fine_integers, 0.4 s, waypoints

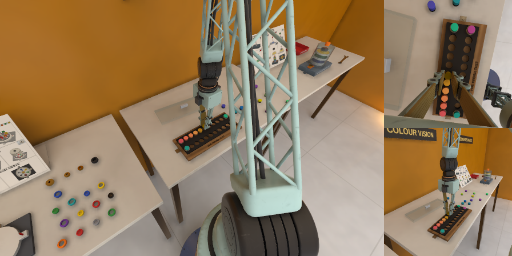R 537 -274 924, -1 0 -100, -100 0 1, 23. Camera 43 165 1645, 53 -38 -76, -58 -81 0
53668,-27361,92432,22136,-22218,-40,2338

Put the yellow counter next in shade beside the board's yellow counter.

53667,-27369,91857,22135,-22232,-42,0
